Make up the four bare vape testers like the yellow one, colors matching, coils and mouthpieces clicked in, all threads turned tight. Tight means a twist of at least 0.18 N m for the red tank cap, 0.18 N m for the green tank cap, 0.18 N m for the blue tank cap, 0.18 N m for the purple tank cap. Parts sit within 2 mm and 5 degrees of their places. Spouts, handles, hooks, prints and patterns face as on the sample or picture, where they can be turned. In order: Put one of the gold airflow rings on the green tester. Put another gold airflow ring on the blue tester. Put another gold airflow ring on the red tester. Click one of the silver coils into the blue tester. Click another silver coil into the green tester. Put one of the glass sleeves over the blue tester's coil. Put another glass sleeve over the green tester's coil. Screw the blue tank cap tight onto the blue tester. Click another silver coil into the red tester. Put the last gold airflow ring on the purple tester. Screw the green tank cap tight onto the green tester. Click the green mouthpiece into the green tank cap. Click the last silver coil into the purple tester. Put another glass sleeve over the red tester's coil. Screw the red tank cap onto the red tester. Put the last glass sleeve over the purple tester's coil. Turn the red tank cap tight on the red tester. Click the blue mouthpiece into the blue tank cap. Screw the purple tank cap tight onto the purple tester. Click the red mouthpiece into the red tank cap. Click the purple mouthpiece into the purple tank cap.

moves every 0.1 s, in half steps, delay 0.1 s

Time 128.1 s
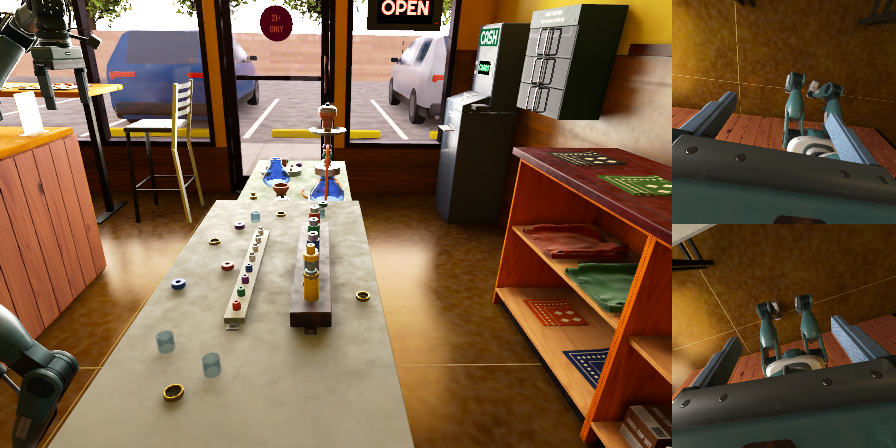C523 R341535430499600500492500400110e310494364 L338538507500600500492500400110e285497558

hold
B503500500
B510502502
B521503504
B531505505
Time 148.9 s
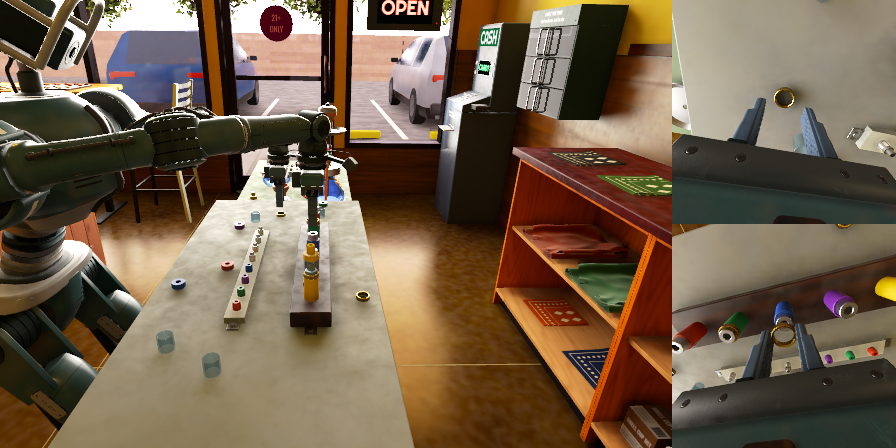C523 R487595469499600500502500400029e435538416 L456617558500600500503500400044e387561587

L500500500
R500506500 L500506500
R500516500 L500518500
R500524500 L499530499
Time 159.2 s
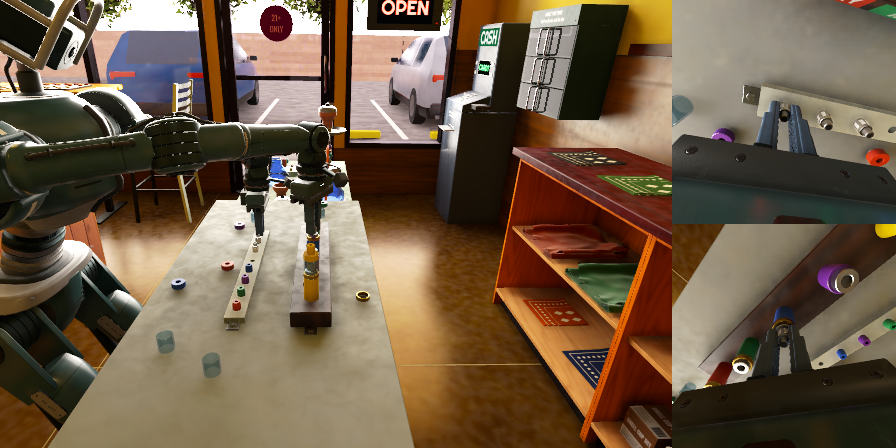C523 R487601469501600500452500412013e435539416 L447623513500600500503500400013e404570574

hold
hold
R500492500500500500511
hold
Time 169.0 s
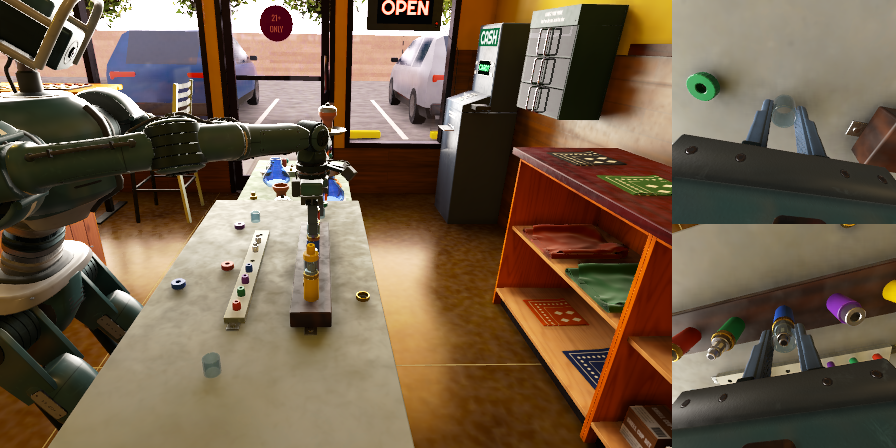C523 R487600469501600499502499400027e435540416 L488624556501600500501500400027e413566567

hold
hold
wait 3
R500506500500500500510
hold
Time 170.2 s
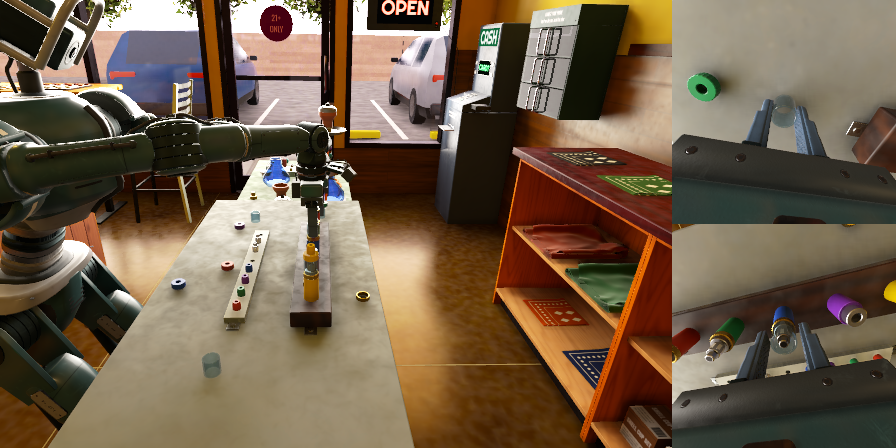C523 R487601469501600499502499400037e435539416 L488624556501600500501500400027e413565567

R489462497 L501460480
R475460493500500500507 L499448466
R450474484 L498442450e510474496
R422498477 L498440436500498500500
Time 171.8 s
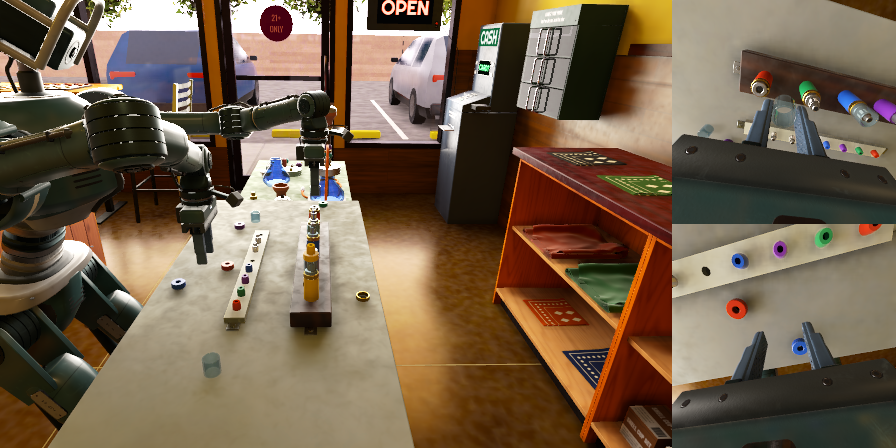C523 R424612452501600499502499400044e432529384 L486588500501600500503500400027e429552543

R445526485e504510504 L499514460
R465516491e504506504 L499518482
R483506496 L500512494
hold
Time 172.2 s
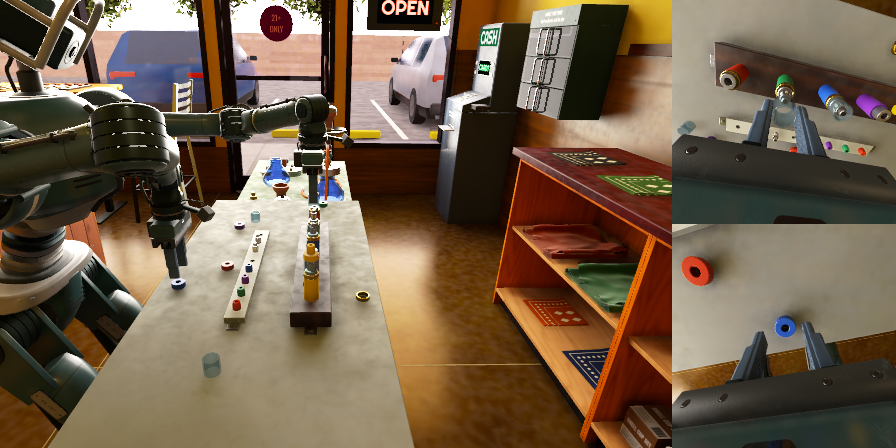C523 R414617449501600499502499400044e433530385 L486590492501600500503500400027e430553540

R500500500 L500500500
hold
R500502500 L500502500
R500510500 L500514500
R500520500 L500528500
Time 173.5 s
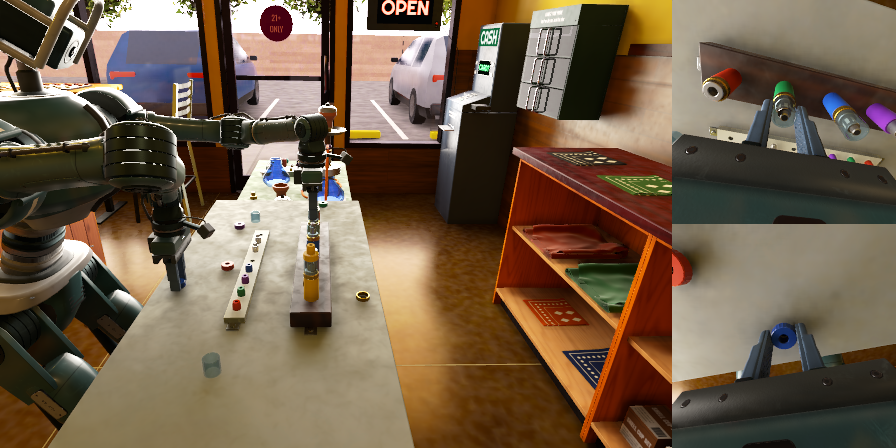C523 R414626449501600499502499400029e434536387 L486600492502600500503500400027e429558541

Le499512501
L500522500
R503500500500500500490 L500516500
L500508500
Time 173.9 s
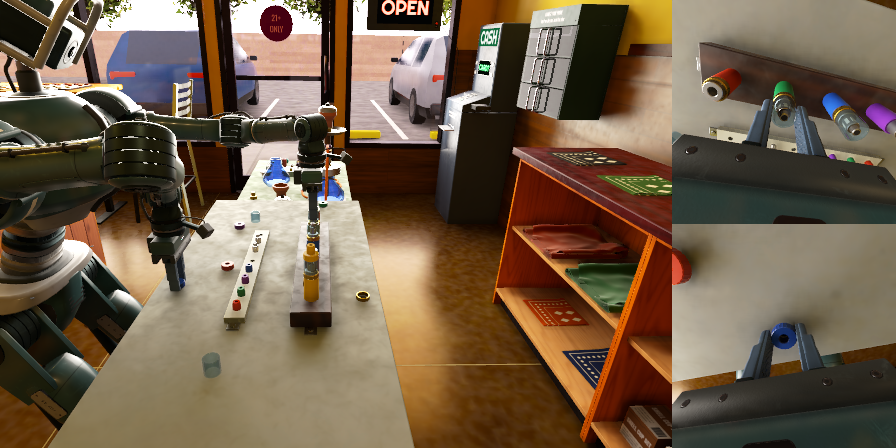C523 R414626449501600499502499400029e434536386 L486600492502600500503500400027e429558541

L500506500
hold
hold
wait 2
L500506500500500500510
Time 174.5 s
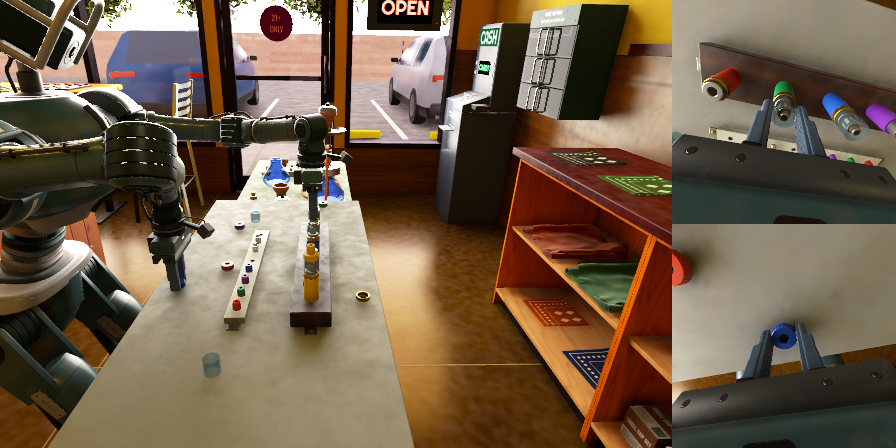C523 R414626449501600499502499400029e434536386 L486600492502600500503500400027e429558541

hold
hold
hold
R503494500500498500500 L499492501
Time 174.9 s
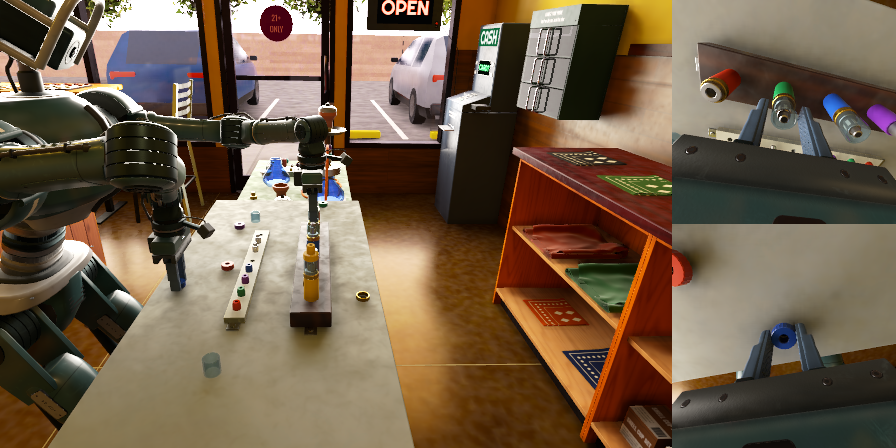C523 R414626449501600499502499400029e434536386 L486601492502600500503500400037e429558541

R508482503500492500500 L500482500
R527468508500490500500 L497472506
R555456515500490500500 L488464514
R576450520500488500500 L473466533
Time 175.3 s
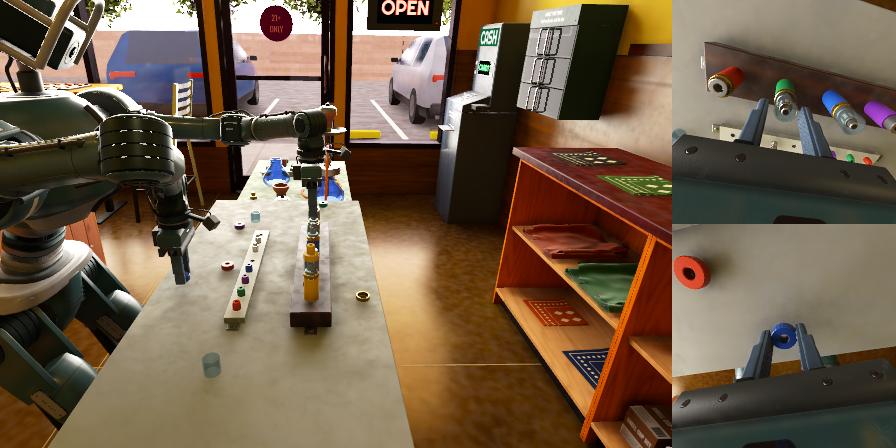C523 R420619451501600499509499400029e433533385 L484595494502600500503500400037e429556543

R585448525500488500500 L455476555500500503500
R591450528500488500500 L443486568e461492579
R594450528499488499500 L439494575e450480590
R594452528499488499500e502490526 L437496577
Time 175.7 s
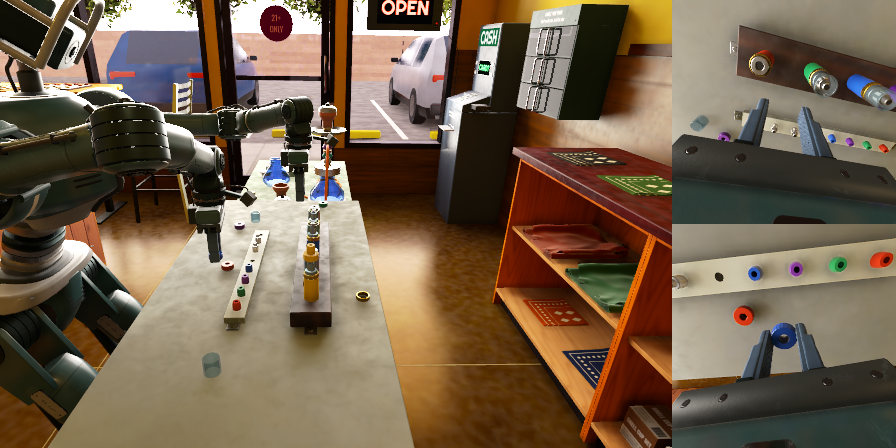C523 R439608456500600499518499402029e433530386 L473592507502600500503500400037e421554559

R594454528500490500500e504492531 L436498575
R595456529501490499500e507496537 L436500575
R595460527501488499500e507502540 L436504575
R597458528500488497500 L437502577
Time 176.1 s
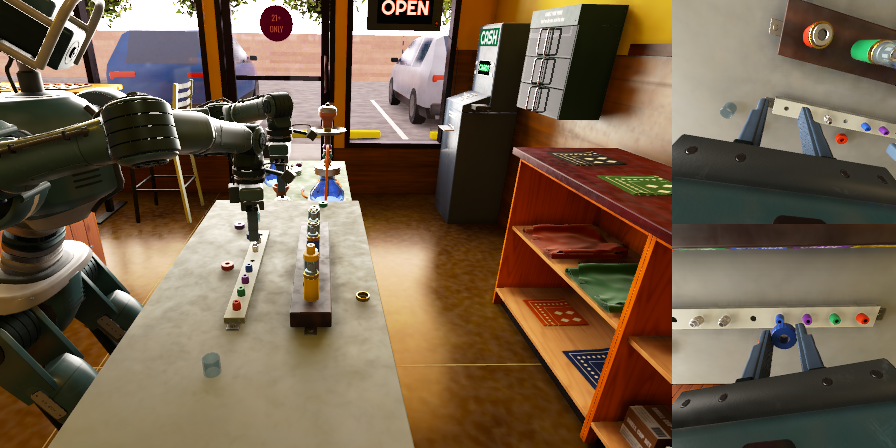C523 R460598462499600500526500403029e434529393 L459592524501600500503500400037e407553575

R597460528499488499500 L439502575
R595464527499488499500 L442502573
R594470525500490497500 L445502567
R577482522500490497500 L454502553
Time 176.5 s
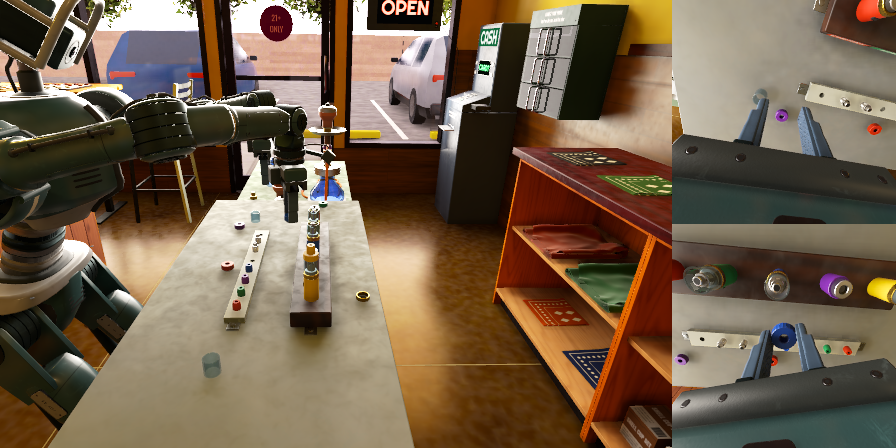C523 R480590467499600499534500406029e435532408 L447592539501600500503500400037e390553586

R552494515501488499500 L470502536500500503500
R528502507500490500500 L485502519
R513504502499496499500
L499500501
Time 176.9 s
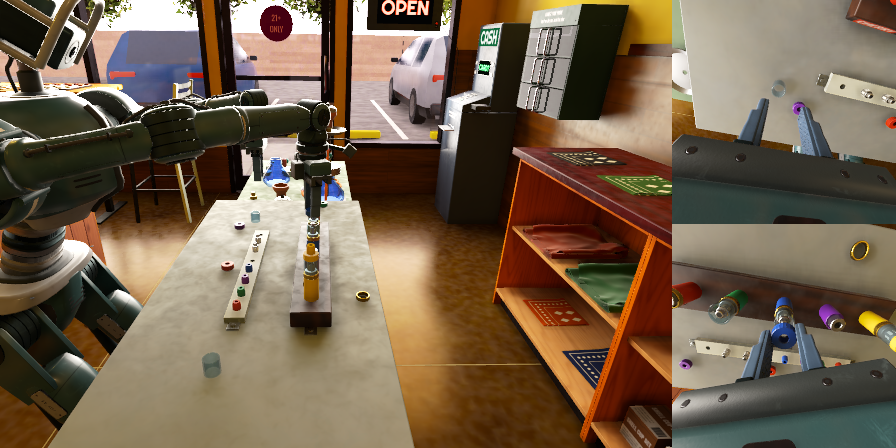C523 R487590469499600500540500408029e434535417 L442592544500600500503500400037e384552589

hold
hold
R501506499501500499500
R500514500
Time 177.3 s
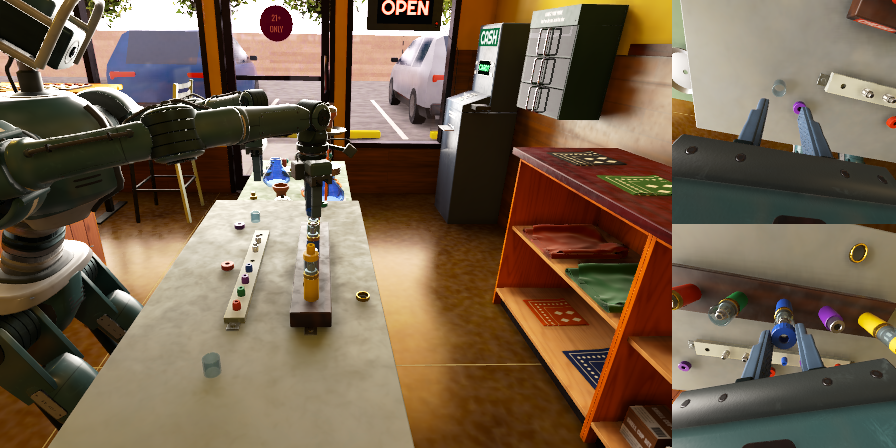C523 R487590469500600500540500408029e434535416 L442592545500600500503500400037e384552589

R499518499501500499500
R500516500
R500514500
R500512500
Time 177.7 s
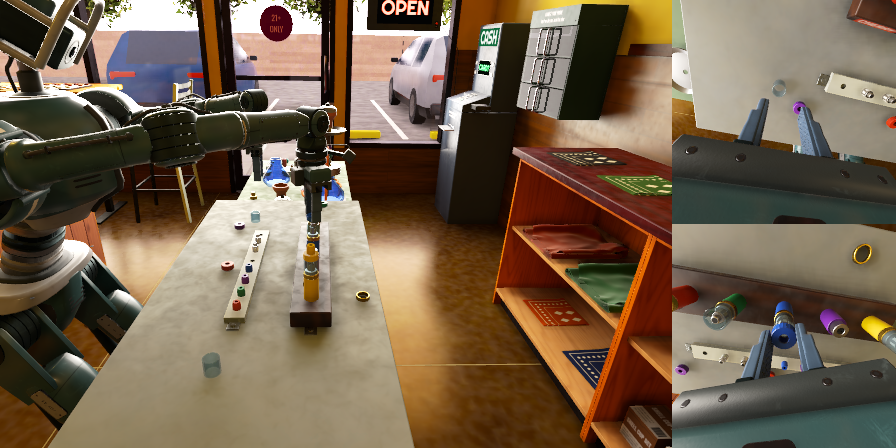C523 R487594469501600500540500408029e435536415 L442592545500600500503500400037e384552589

R500510500
R500508500500508500500
R500506500500546500500
R500506500501584501500
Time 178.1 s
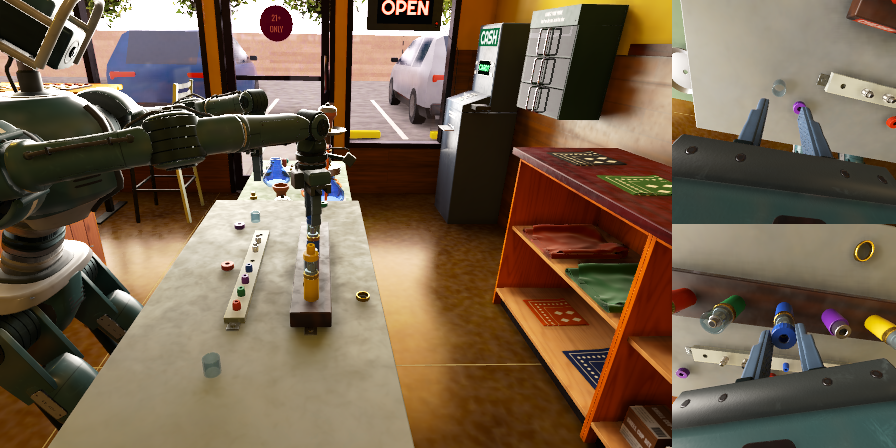C523 R487595469501600500527500404029e435537415 L442592545500600500503500400037e384552589

R500506500501604501500
R500506500501608501500
R500506500501608501500
R500506500501610501500e497492506
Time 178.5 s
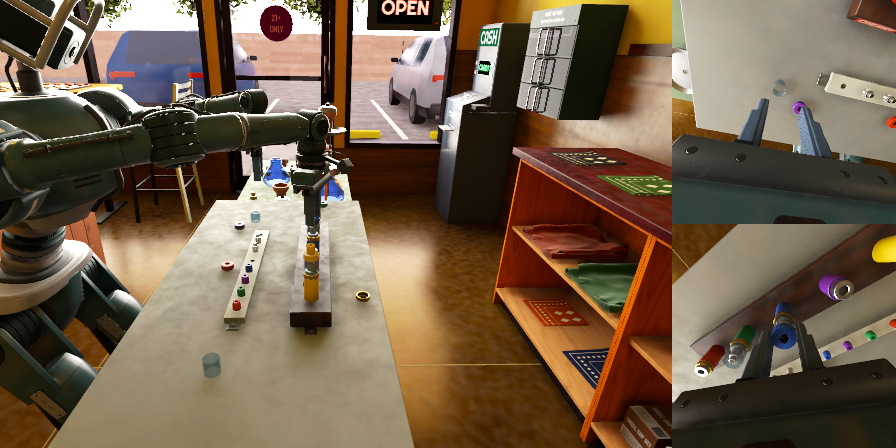C523 R487595469501600499451500413029e435536416 L442592545500600500503500400037e384552589

R500506500501610501500
R500506500501610501500
R500506500501608501500
R500506500501608501500
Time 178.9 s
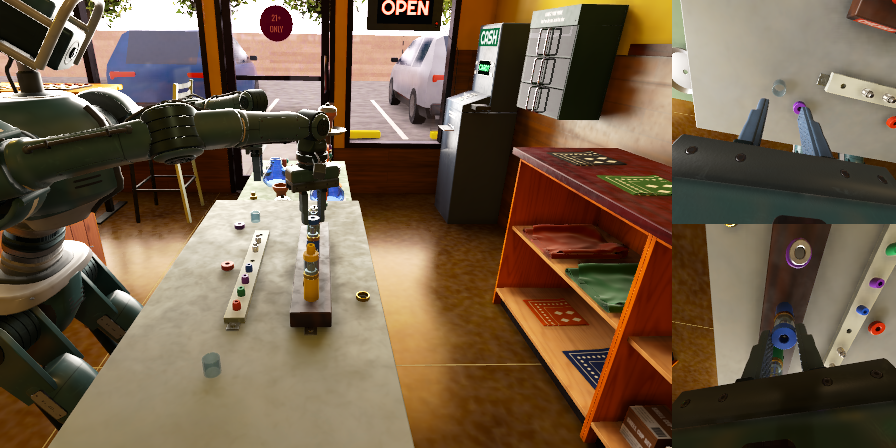C523 R487595469500600499403500475029e434534417 L442592545500600500503500400037e384553589

R500506500503610500500
R500506500503610500500
R500506500501608501500
R500506500500608500500e497490506
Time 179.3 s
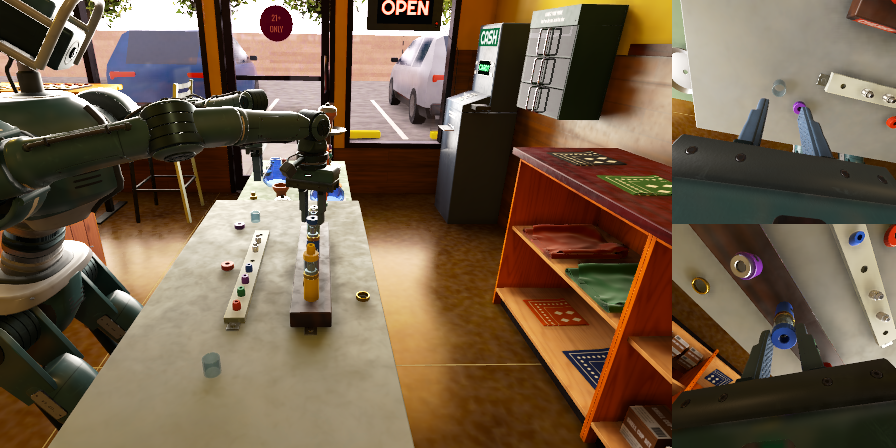C523 R487595469500600499415500552029e434533418 L442592545500600500503500400037e384553589

R500506500500610500500
R500506500500610500500
R500506500500610500500
R500506500500610500500
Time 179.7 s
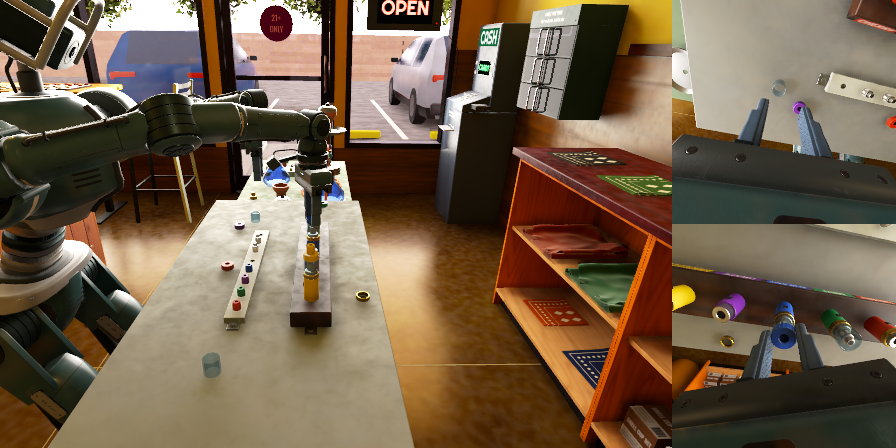C523 R487595469500600499479500598029e433531419 L442592545500600500503500400037e384552589

R500506500500608500500
R500506500500608500500
R500504500500610500500
R500504500500610500500
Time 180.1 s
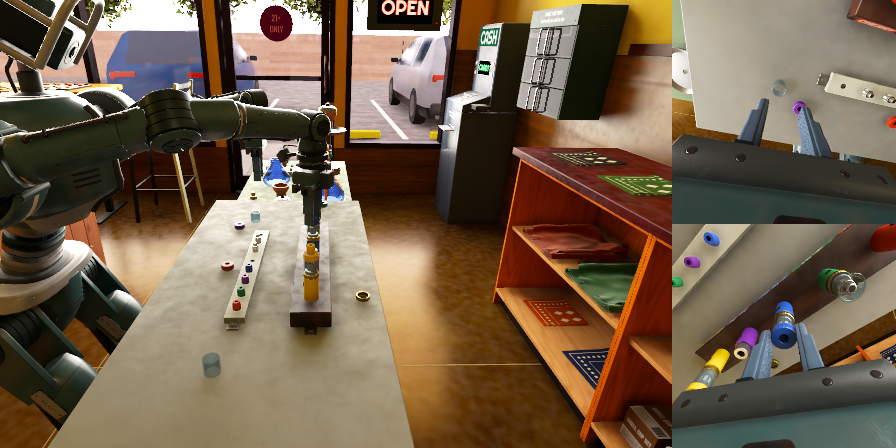C523 R487595469499600500556501583029e432530420 L442592545500600500503500400037e384552589

R500504500500608500500
R501504501500608500500e499500501
R501504501500608500500e501506499
R501504501499610499500
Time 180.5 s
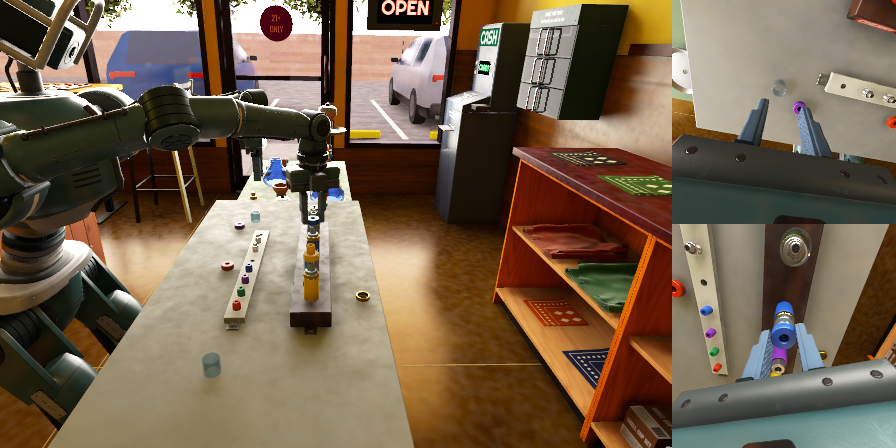C523 R487595470499600500598501517029e432530420 L442592545500600500503500400037e384552589

R500504500499610499500
R500504500500602500500
R500504500500564500500
hold
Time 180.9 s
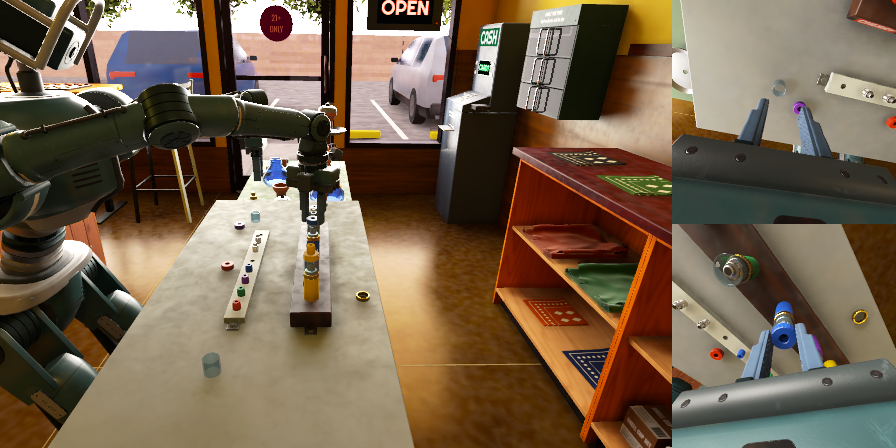C523 R487595470500600500588500452029e432528421 L442592545500600500503500400037e384552589

hold
hold
R500500500500496500510
R500498500500486500509
R500498500500450500500
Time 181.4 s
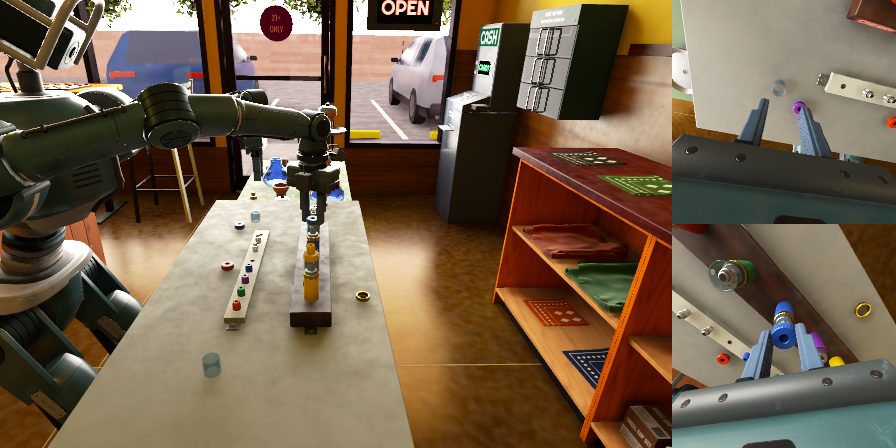C523 R487595470500600500588501453035e432528421 L442592545500600500503500400037e384553589

R500500500499412499500
R500500500499394499500
R500500500500390500500
R500500500500390500500
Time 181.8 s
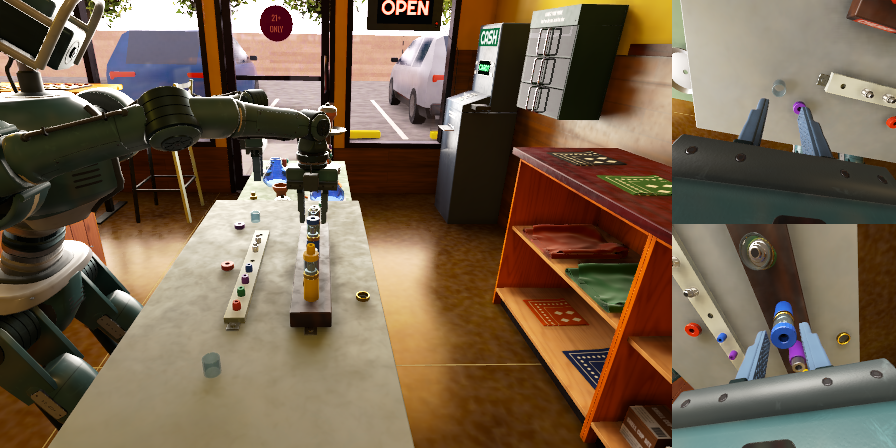C523 R487594470500600500599500515038e433530419 L442592545500600500503500400037e384552589

R501500499500390500500
R500500500500390500500
R500500500500390500500
R500500500500390500500
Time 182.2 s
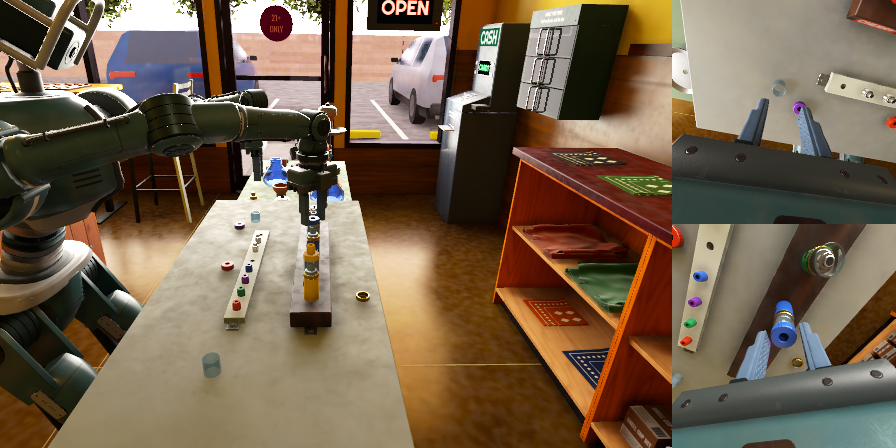C523 R487594469500600500556500583038e433532418 L442592545500600500503500400037e384552589

R500500500500390500500
R500500500500390500500
R500500500500390500500
R500500500500390500500
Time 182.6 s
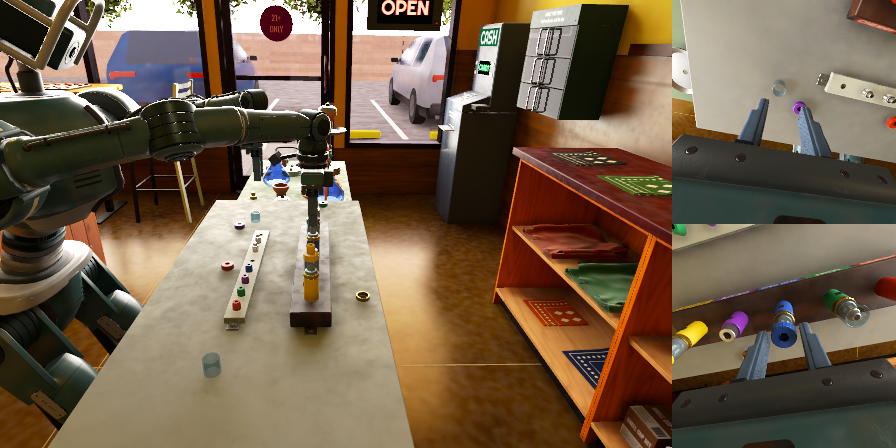C523 R487594469500600500477500597038e434534417 L442592545500600500503500400037e384552589

R500500500500390500500
R500502500500390500500
R500500500500390500500
R500500500500390500500
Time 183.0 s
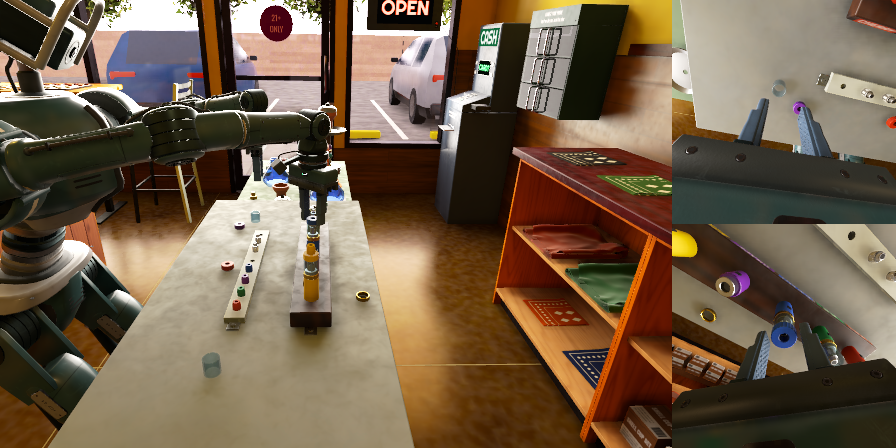C523 R487595469499600500413500550038e434536417 L442592545500600500503500400037e384552589

R500500500500390500500e500500500
R500502500500390500500
R500500500500390500500
R500500500500390500500
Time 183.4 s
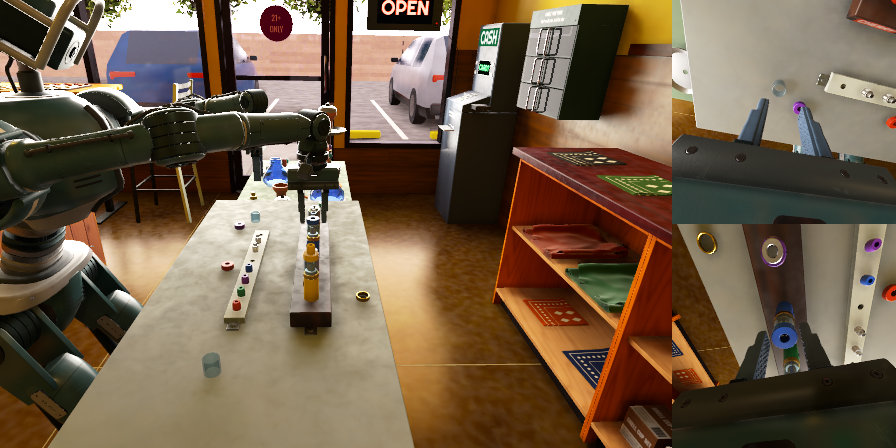C523 R487595469500600500405500470038e435537416 L442592545500600500503500400037e384552589

R500500500500390500500
R500500500500390500500
R500500500500390500500
R500500500500390500500
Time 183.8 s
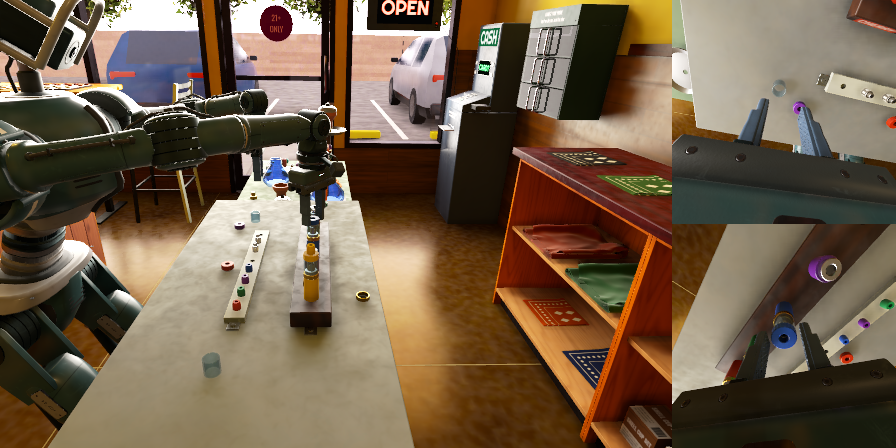C523 R487595469500600500457500410038e435538416 L442592545500600500503500400037e384552589

R500500500500390500500
R500500500500390500500
R500500500500398500484
R500500500500440500500
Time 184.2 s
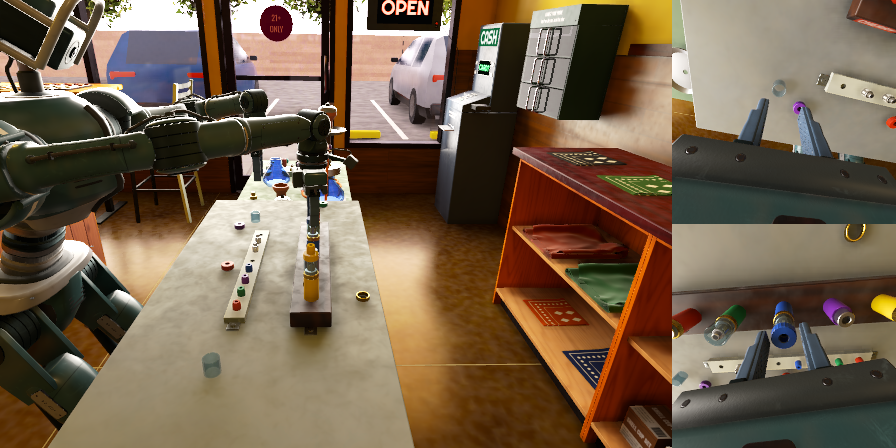C523 R487595469499600500537500407038e435539416 L442592545500600500503500400037e384552589

R500500500500492500500
R500500500500548500500
R500500500499590501500
R500500500499608501500e496490504
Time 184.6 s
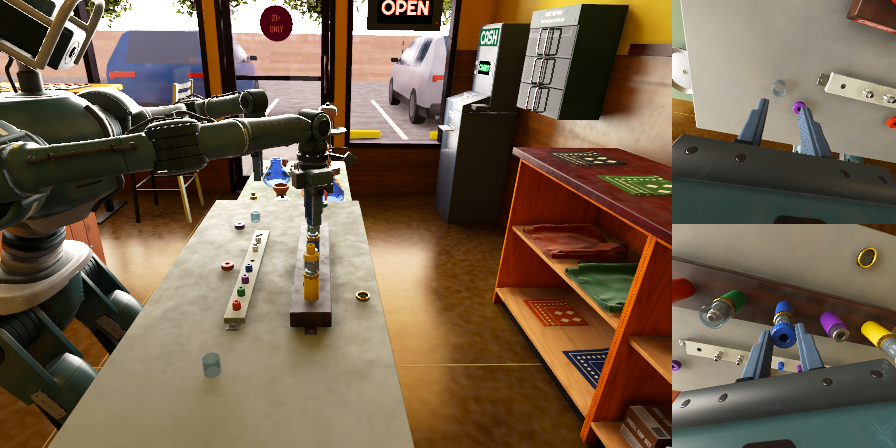C523 R487595469499600500530500404029e435539416 L442592545500600500503500400037e384552589

R500500500499610499490
R500500500499608499500
R500500500500608500500
R500500500500610500500
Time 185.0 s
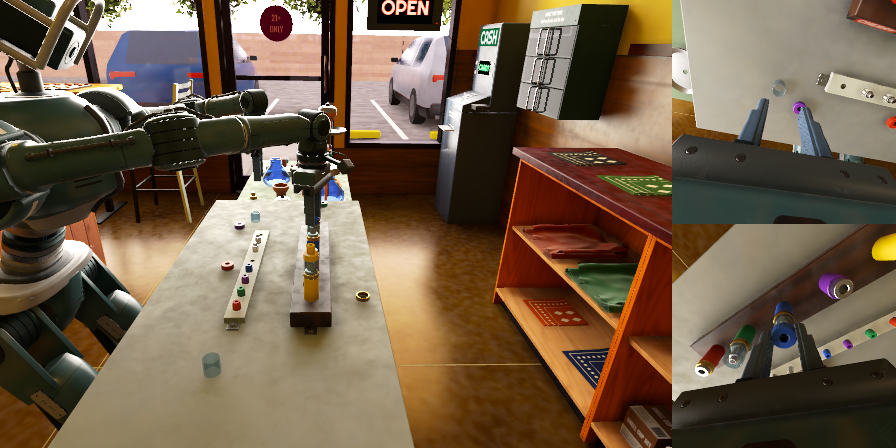C523 R487595469500600500451500413029e435537416 L442592545500600500503500400037e384552589

R500500500500610500500
R500500500500610500500
R500500500500610500500
R500500500500610500500
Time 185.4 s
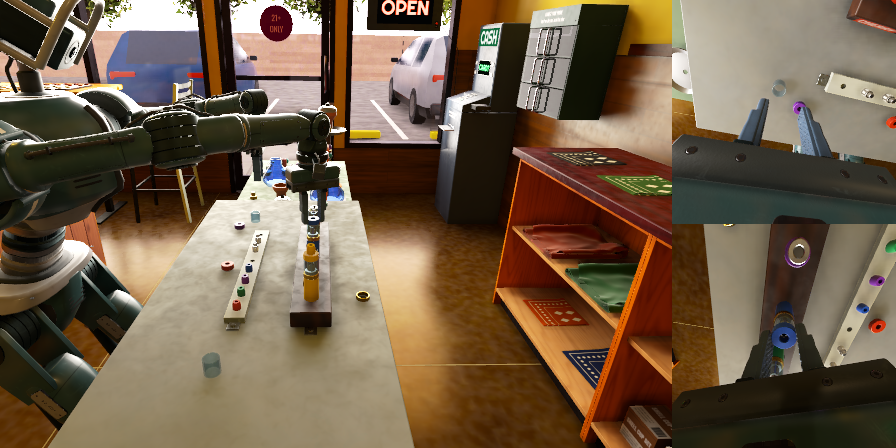C523 R487595469500600500403500477029e435537416 L442592545500600500503500400037e384552589

R500500500500610500500
R500500500500610500500e497488506
R501502501500608500500
R501502501500608500500
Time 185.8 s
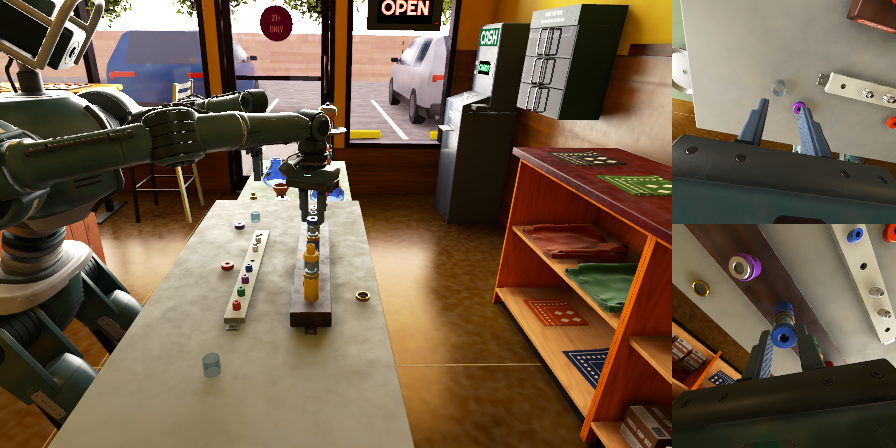C523 R487595469500600499417500556029e434535417 L442592545500600500503500400037e384553589

R501502501500610500500
R500502500500610500500
R500502500500610500500
R501502501500610500500
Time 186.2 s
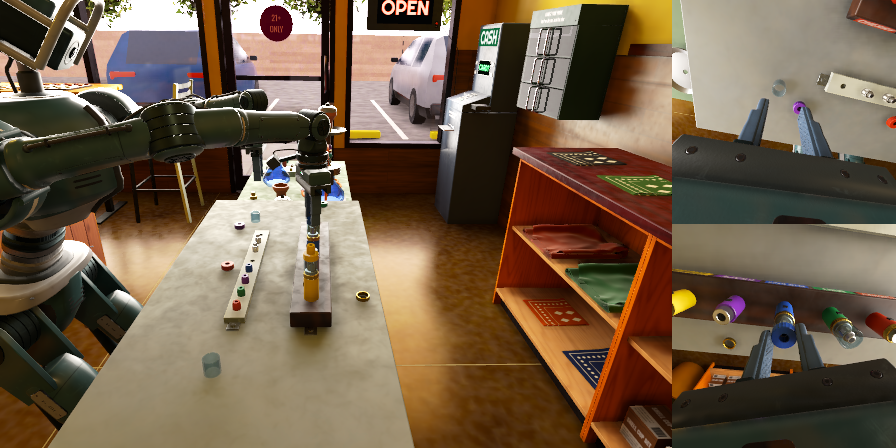C523 R487595469500600499483500599029e434534418 L442592545500600500503500400037e384553589

R501502501500610500500
R503500500500610500500
R501500499500610500500
R501500499500608500500e496486504
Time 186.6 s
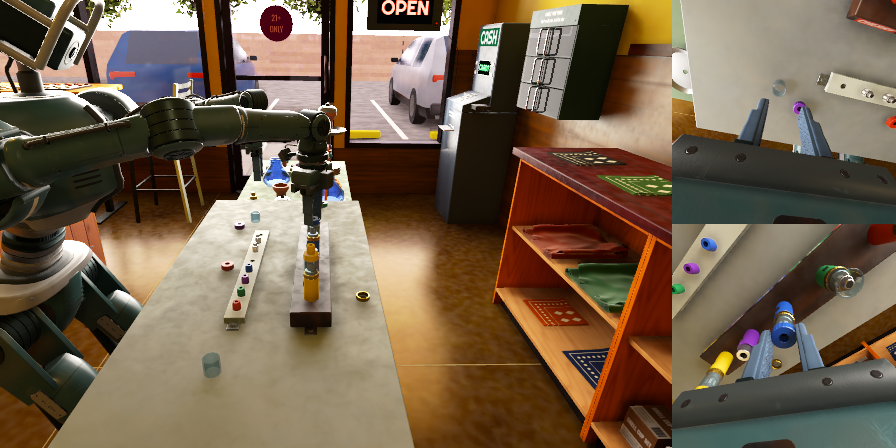C523 R487595469499600500561501579029e433532418 L442592545500600500503500400037e384553589

R501500499500610500500
R500500500500610500500
R501500499500610500500
R501500499500610500500
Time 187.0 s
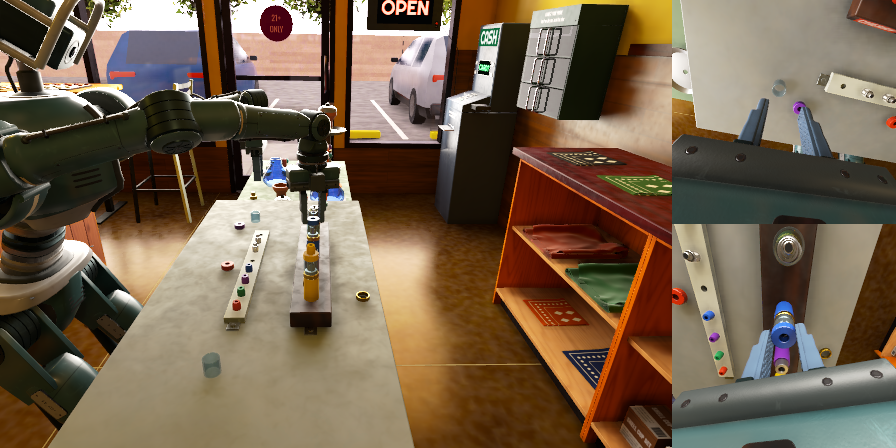C523 R487595469499600500600501510029e433530420 L442592545500600500503500400037e384552589

R501500499500602500500
R500500500500564500500
hold
hold
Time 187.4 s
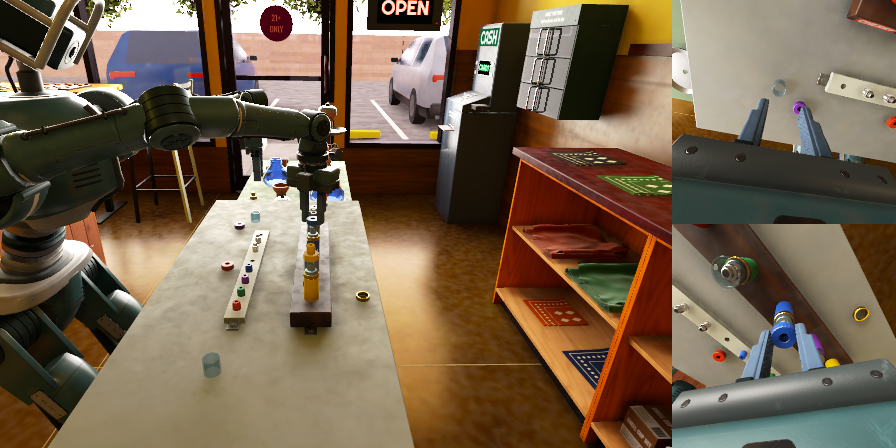C523 R487595470500600500588500453029e432529420 L442592545500600500503500400037e384552589

R500500500500500500500
hold
R500500500500500500510
R500500500500496500509
R500500500500484500500
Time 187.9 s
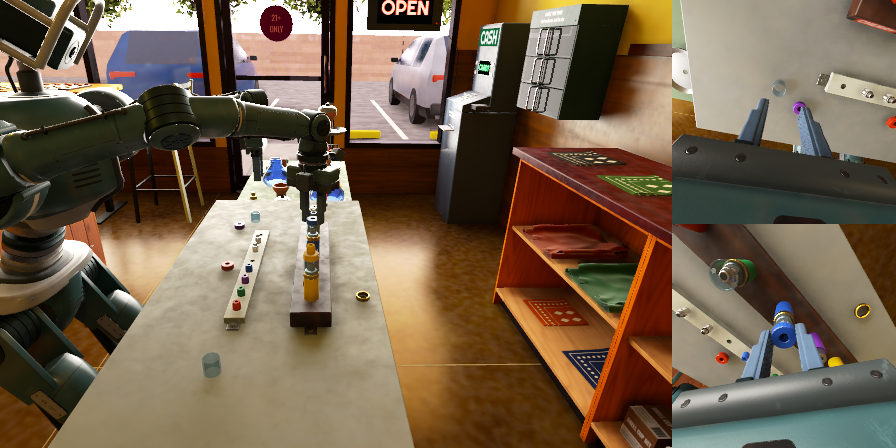C523 R487595469500600500588500453037e432529420 L442592545500600500503500400037e384552589

R500500500500448500500
R500500500500412500500
R500500500500394500500
R500502500500390500500
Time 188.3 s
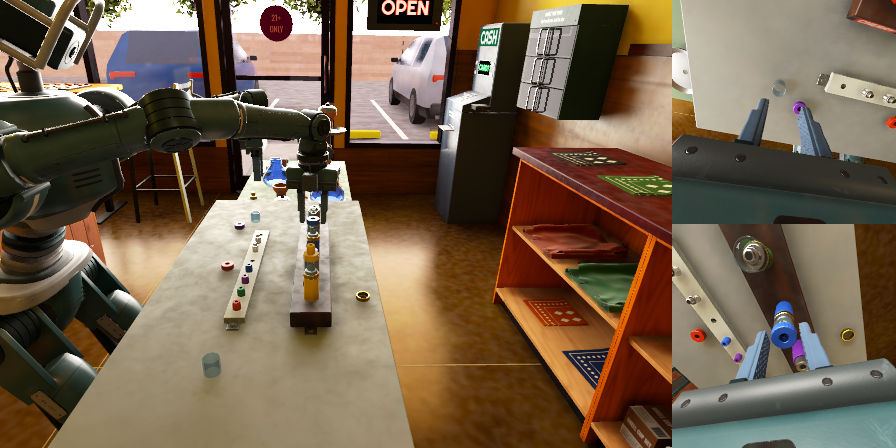C523 R487595470499600500600501508038e433530419 L442592545500600500503500400037e384552589

R501502499500390500500
R501500499500390500500
R500500500500390500500
R499500501500390500500
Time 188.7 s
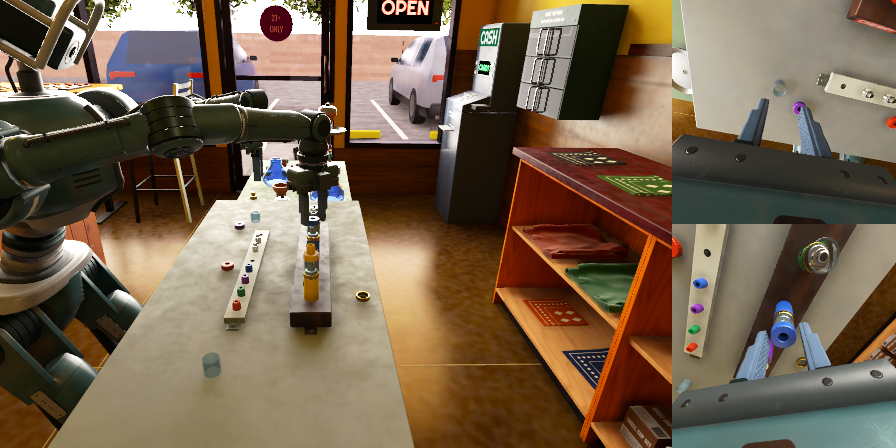C523 R487595469499600500562501578038e433533418 L442592545500600500503500400037e384552589

R500500500500390500500
R500500500500390500500
R500500500500390500500e500500500
R500500500500390500500
